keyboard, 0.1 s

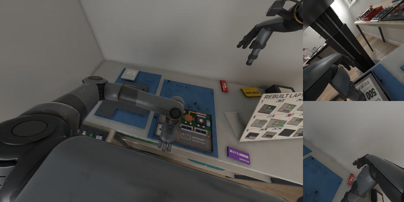R 374 227 378, 0 100 0, 27 0 96, 96, tips 17 -13 122, 29 106 123, 6 107 125, -18 107 121. L 66 580 133, 0 100 -3, 27 3 96, 78, tips 17 2 123, 28 -92 125, 6 -93 125, -17 -92 121. Base. Head 15 57. Camera 625, 0 83 55, 100 0 0

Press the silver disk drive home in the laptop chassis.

L> x3
